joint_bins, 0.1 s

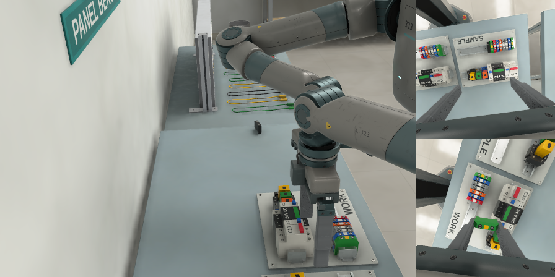R joints 79 17 -103 134 -109 86 27, 352 -27 137, 0 -1 -100, 100 4 0, 55. L joints 96 56 -100 127 89 -84 60, 483 275 247, 0 0 -100, 17 98 0, 128. Torso joints 855. Base. Camera 766 928 834, -13 -87 -47, -98 18 -6

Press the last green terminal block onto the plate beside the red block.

121 125 123 126 119 129 139 90 128 128 128 128 128 128 128 255 128 128 128 128
